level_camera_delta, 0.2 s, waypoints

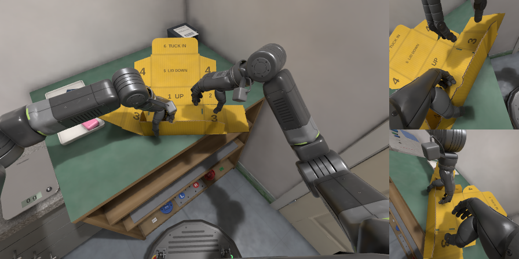R 34 421 392, -12 99 3, -88 -12 46, 52, tips 15 14 124, 21 80 125, 4 80 125, -13 81 121, -28 83 110. L -111 500 373, -10 98 -18, -47 -21 -86, 62, tips 15 -8 125, 21 -83 126, 4 -86 125, -13 -86 122, -26 -81 111. Base. Head -2 52. Camera 1365, -1 82 58, 100 1 0

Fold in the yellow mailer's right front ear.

R534499467499554516501t500500500i500500500m500500500r500500500l500500500 L497513499496500502498t499492501i501490500m500499500l498493498 B500500500 E498499
